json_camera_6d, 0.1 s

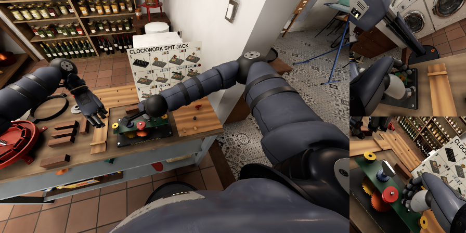R -131 7 583, -2 54 84, -55 -70 44, 11, tips 15 34 124, 24 60 125, 6 60 125, -10 42 56, -22 41 51. L -336 20 534, 1 58 82, -61 -64 46, 34, tips 15 -22 124, 23 -71 126, 6 -71 125, -10 -40 66, -22 -40 59. Base. Camera 1401, 0 -58 -82
{"right": {"position": [-0.131, 0.007, 0.583], "rotation": [-0.832, 0.457, -0.315, -0.555, -0.703, 0.444], "gripper": 0.011, "thumb": [0.015, 0.034, 0.124], "index": [0.024, 0.060, 0.125], "middle": [0.006, 0.060, 0.125], "ring": [-0.010, 0.042, 0.056], "little": [-0.022, 0.041, 0.051]}, "left": {"position": [-0.336, 0.020, 0.534], "rotation": [-0.789, 0.505, -0.351, -0.615, -0.641, 0.459], "gripper": 0.034, "thumb": [0.015, -0.022, 0.124], "index": [0.023, -0.071, 0.126], "middle": [0.006, -0.071, 0.125], "ring": [-0.010, -0.040, 0.066], "little": [-0.022, -0.040, 0.059]}, "base": [0.000, 0.000, 0.000]}

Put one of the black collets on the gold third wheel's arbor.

{"right": {"position": [-0.131, 0.007, 0.583], "rotation": [-0.832, 0.457, -0.315, -0.555, -0.703, 0.445], "gripper": 0.017, "thumb": [0.015, 0.031, 0.124], "index": [0.024, 0.064, 0.125], "middle": [0.006, 0.064, 0.125], "ring": [-0.010, 0.042, 0.056], "little": [-0.021, 0.041, 0.051]}, "left": {"position": [-0.336, 0.020, 0.534], "rotation": [-0.788, 0.505, -0.351, -0.615, -0.641, 0.460], "gripper": 0.034, "thumb": [0.015, -0.022, 0.124], "index": [0.023, -0.072, 0.126], "middle": [0.006, -0.071, 0.125], "ring": [-0.010, -0.040, 0.066], "little": [-0.021, -0.040, 0.059]}, "base": [0.000, 0.000, 0.000]}
